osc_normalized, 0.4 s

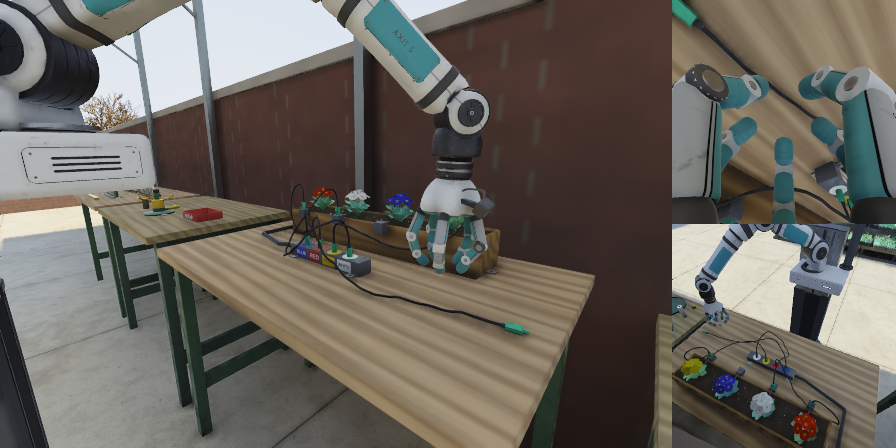R 544 -388 921, -1 6 -100, 2 100 6, 50, tips 0 -33 147, 31 -10 147, 19 27 146, -20 27 146, -32 -10 147. Base. Camera 27 -643 1119, 68 70 -22, 72 -70 -3

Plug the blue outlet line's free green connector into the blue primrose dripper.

[0.184, -0.501, -0.257, -0.093, -0.006, 0.146, 0.36, 0.000, 0.000, 0.000, 0.000, 0.000, 0.000, 0.000, 0.000, 0.000, 0.000, 0.000, 0.000, 0.000, 0.000, 0.000, 0.000, 0.000, 0.000]
